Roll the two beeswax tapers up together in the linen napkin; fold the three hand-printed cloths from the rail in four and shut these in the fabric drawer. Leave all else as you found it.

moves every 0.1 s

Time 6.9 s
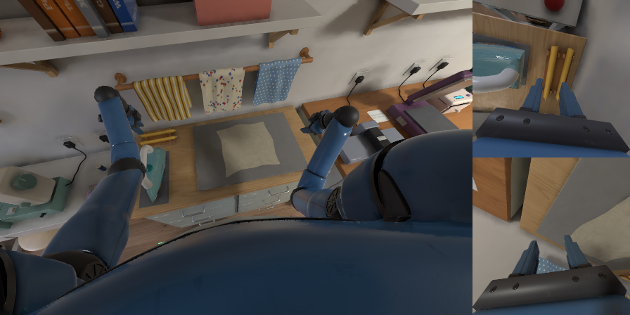C562 R582653374488584553438535430050e560651283 L375663376497599513477487597034e411620297

R500520500e500520500 L500520500e500521500
R500519500e500520501 L500519500e500520500
R500520500e500520500 L500520500e500521500
R500520500e500520501 L500520500e500521500
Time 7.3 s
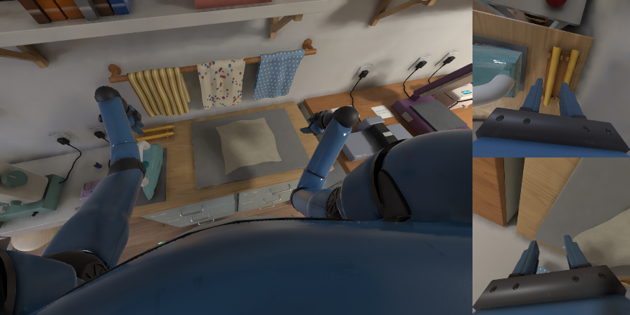C562 R582654374488584553438535430050e560650284 L375664376497599513477487597034e411619297

R500519499e500520501 L500520500e500521500
R500519499e500520501 L500519500e500521500
R500517500e501520502 L500516500e500520500
R500510500e502515504 L500510500e500516501
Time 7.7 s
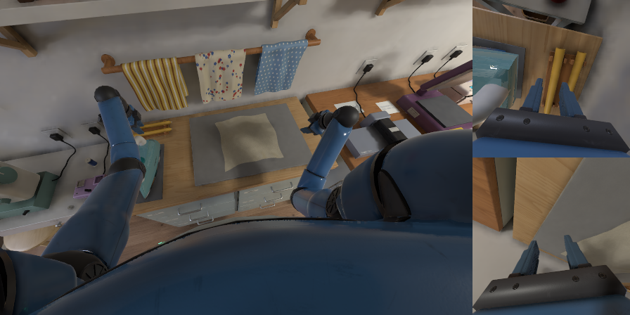C562 R582653374488584553438535430050e560650284 L375663376497599513477487597034e411619297

R500503500
hold
hold
hold
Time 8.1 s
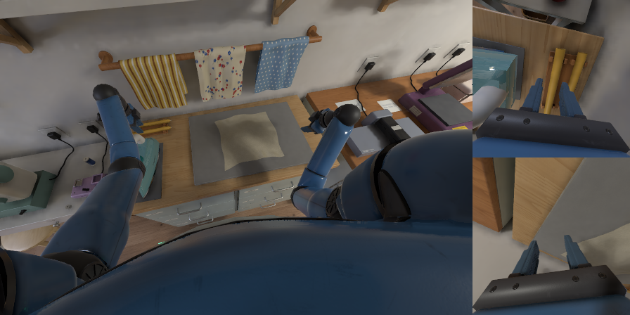C562 R582652374488584553438535430050e561649284 L375662376497599513477487597034e410618298

hold
L500511505
L499521511500500501500
L499524511
